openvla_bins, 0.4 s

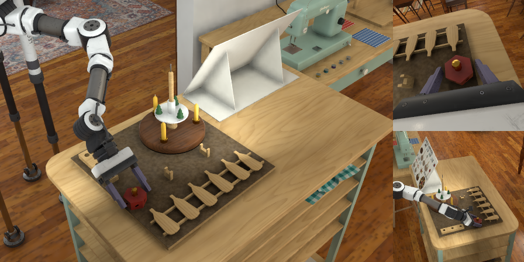R -165 172 1215, 56 83 -4, -70 44 -56, 73. Base. Camera 947, 2 -77 -64

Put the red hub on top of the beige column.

128 128 128 128 128 128 71 128 128 128
